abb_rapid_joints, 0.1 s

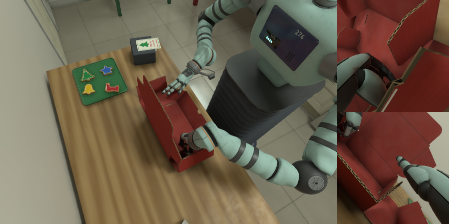R joints 7 39 -44 130 -6 -62 74, 404 -121 57, 51 14 -85, 82 23 52, 21, tips 46 88 62, 22 118 85, 4 125 90. L joints 48 39 -49 96 81 -85 -20, 493 124 33, 31 32 -89, 0 94 33, 0, tips 15 -32 91, 16 -45 91, 6 -37 53. Torso joints 296. Base. Camera 680 285 759, -25 -41 -87, -89 44 5
T_ROB_R: MoveAbsJ [7.5,39.3,-43.7,129.5,-5.9,-61.9,73.7], vmax, fine, tool0;
T_ROB_R: g_MoveTo 21.5;
T_ROB_R: Set_thumb [46.5,87.6,62.3];
T_ROB_R: Set_index [22.3,118.0,84.6];
T_ROB_R: Set_middle [3.6,125.3,90.1];
T_ROB_L: MoveAbsJ [47.7,38.5,-48.7,96.0,80.8,-85.1,-19.5], vmax, fine, tool0;
T_ROB_L: g_MoveTo 0.0;
T_ROB_L: Set_thumb [15.3,-32.4,90.6];
T_ROB_L: Set_index [16.0,-45.0,90.6];
T_ROB_L: Set_middle [5.7,-37.4,53.1];
Set_torso [295.6];
Set_base [0.0,0.0,0.0];

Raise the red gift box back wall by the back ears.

T_ROB_R: MoveAbsJ [6.2,38.9,-44.4,126.3,-10.3,-57.5,74.6], vmax, fine, tool0;
T_ROB_R: g_MoveTo 23.0;
T_ROB_R: Set_thumb [47.5,86.6,62.3];
T_ROB_R: Set_index [22.6,120.3,81.4];
T_ROB_R: Set_middle [3.6,128.9,85.5];
T_ROB_L: MoveAbsJ [47.9,38.2,-48.9,95.4,81.0,-85.2,-19.7], vmax, fine, tool0;
T_ROB_L: Set_thumb [16.3,-49.7,77.7];
T_ROB_L: Set_index [18.9,-30.0,80.5];
Set_base [-0.1,0.0,0.0];
